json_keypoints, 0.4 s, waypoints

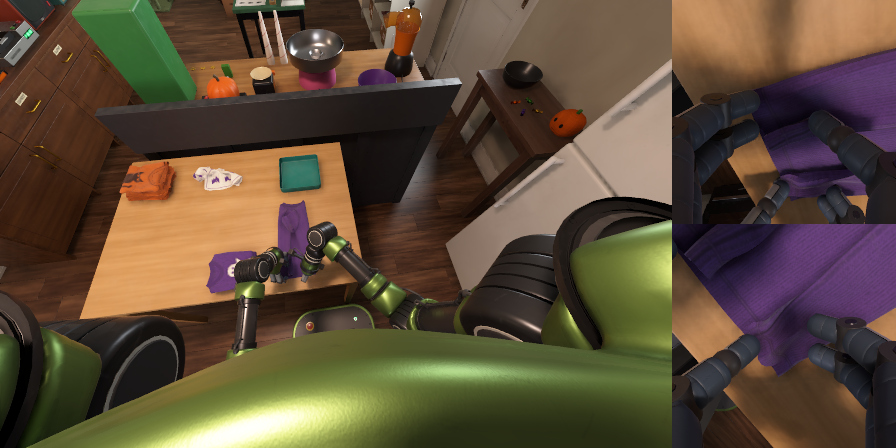R 333 61 27, 12 15 -98, 88 -48 3, 33, tips 0 -26 146, 12 24 147, -12 24 147. L 336 156 27, -7 -10 -99, 94 -33 -3, 34, tips 0 26 146, 12 -25 147, -12 -25 147. Base. Camera 93 -9 882, 43 -6 -90, -15 -99 0
{"right": {"points": [318.2, 42.6, 144.6, 309.8, 73.6, 26.0, 356.0, 48.1, 27.9], "thumb": [0.0, -25.6, 145.8], "index": [11.5, 24.3, 146.9], "middle": [-11.5, 24.4, 147.1]}, "left": {"points": [344.2, 168.2, 145.8, 361.3, 146.6, 25.9, 310.6, 164.6, 27.5], "thumb": [0.0, 26.2, 145.8], "index": [11.5, -24.9, 146.9], "middle": [-11.5, -24.6, 146.9]}, "base": [0.0, 0.0, 0.000]}

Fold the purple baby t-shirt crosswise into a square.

{"right": {"points": [314.0, 41.7, 136.1, 309.5, 73.1, 17.4, 355.3, 47.1, 20.5], "thumb": [0.0, -24.8, 145.7], "index": [11.5, 24.5, 146.9], "middle": [-11.5, 23.8, 147.0]}, "left": {"points": [345.4, 167.5, 138.2, 361.2, 146.1, 18.2, 310.8, 164.0, 20.3], "thumb": [0.0, 26.3, 145.8], "index": [11.5, -25.0, 146.8], "middle": [-11.5, -24.8, 146.9]}}
